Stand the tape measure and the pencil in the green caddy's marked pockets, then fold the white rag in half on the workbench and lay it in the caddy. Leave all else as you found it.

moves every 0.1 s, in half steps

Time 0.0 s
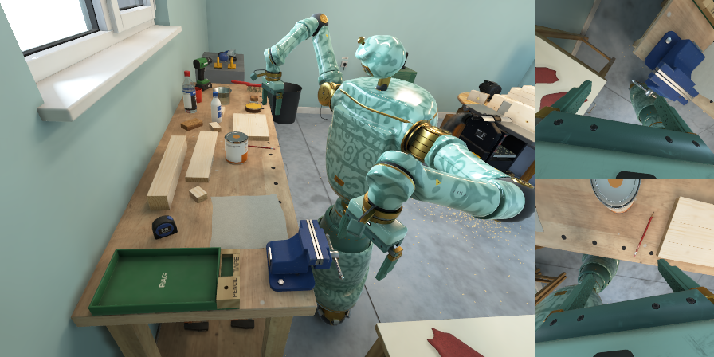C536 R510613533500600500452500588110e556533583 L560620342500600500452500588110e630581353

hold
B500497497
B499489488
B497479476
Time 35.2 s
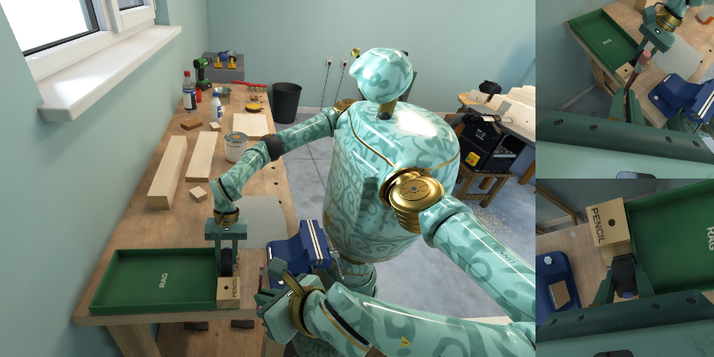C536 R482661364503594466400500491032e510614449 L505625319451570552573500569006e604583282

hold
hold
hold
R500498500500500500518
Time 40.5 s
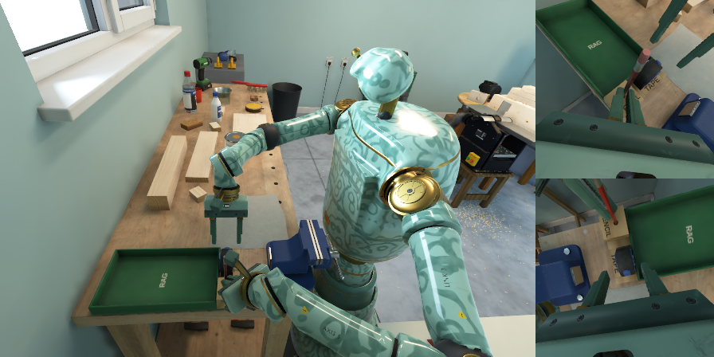C536 R482645369503594466400500491056e506607454 L485652343451570552573501568006e577607282

hold
hold
hold
hold
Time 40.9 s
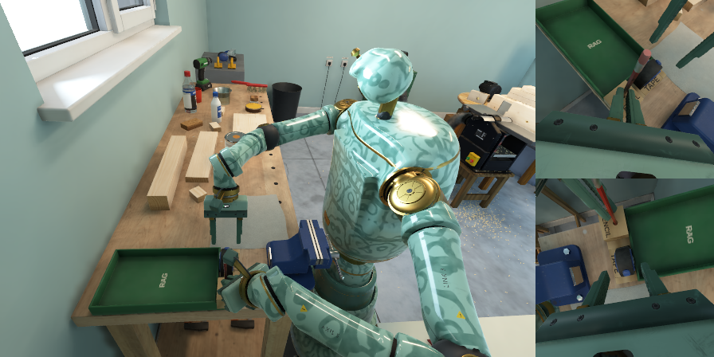C536 R481646369503594466400500491056e506607454 L485652343452570552573500568006e576607282

hold
R502500518503500500500 L500500500500500500519
R506500541506500500500 L503498497
R511502568507500501500 L514488488
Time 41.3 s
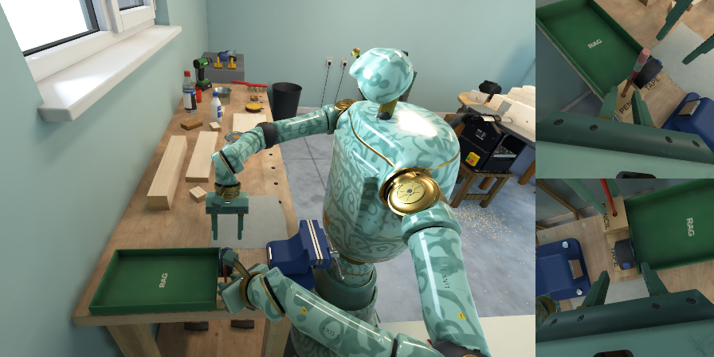C536 R482646375503595468400500491056e505607458 L486652342452570552573500568025e577607282

R513504589510500501500 L525476476
R515504604514500499500 L534468466
R515504613517500499500 L543466466499502499515
R515504615517498499500 L549464483490506496500
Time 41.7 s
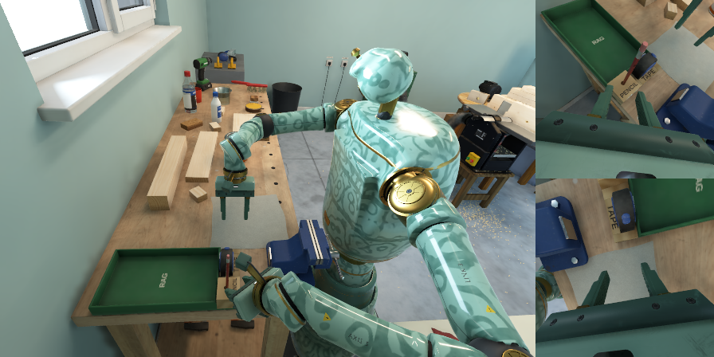C536 R485647397501597477400499492056e502607476 L493645335452571551574501568040e585599280

R516502618516498501500 L554464509481512494500
R516504618516500501500 L553470552471520490500
R516504618517500499500 L548478583463526487514
R516504618517500499500 L533490599460530484500
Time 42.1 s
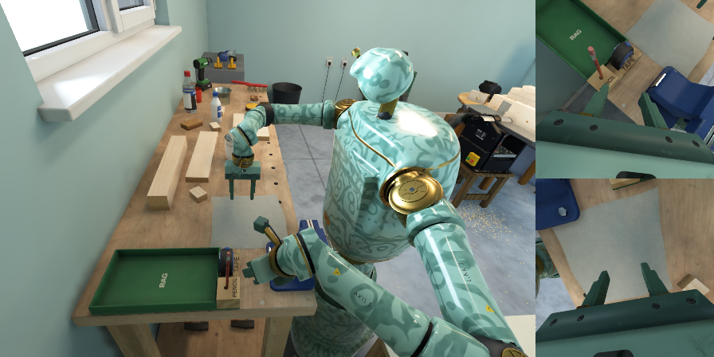C536 R488648422500599488400499491056e504604496 L504639347465585540584508554054e582599280

R514502617517500499500e524488583 L518498604460530484500
R514504606515500498500 L501508608461530483500
R512504593514500499500 L487514608464530483500
R510502569511500500500 L477520607467530483500
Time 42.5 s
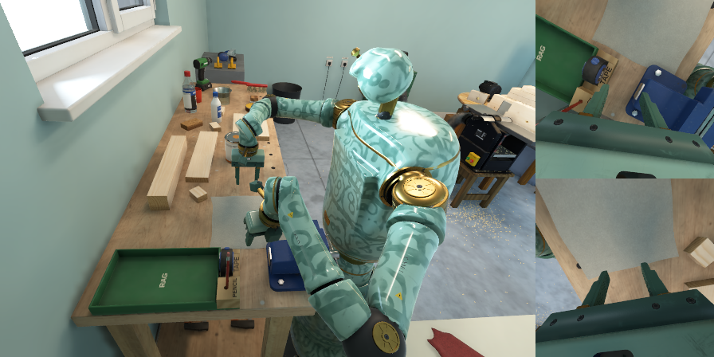C536 R491648443499600498400499491056e509602513 L503642370484596521594508532054e549608294

R507500545 L474524601471528484500
R504498523504500498500 L472526594473526485500
L473524587475524485500
L480518566483518489500
